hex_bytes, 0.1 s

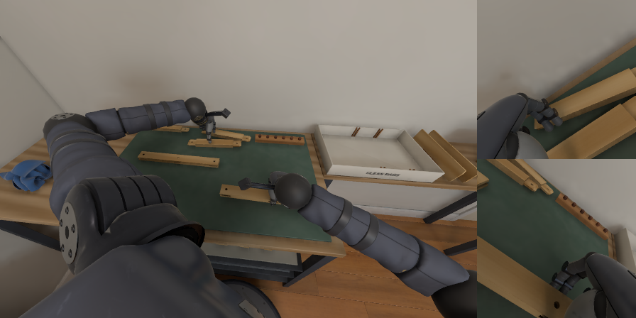R 114 496 295, 0 100 0, 16 0 99, 31, tips 15 23 124, 24 69 125, 6 69 125, -9 40 60, -21 39 55. L -125 493 607, 0 100 0, -3 0 -100, 57, tips 15 -11 124, 24 -82 125, 6 -83 125, -10 -40 66, -22 -39 60. Base. Camera 561, 0 73 68, 100 0 0

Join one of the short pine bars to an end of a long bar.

80280287E8007FD7D1D5B7FF7DD80D80181280B8008138068018067F07FC80D7EF80080080080080080068F800800800800800800800800800800800800800800800800800800
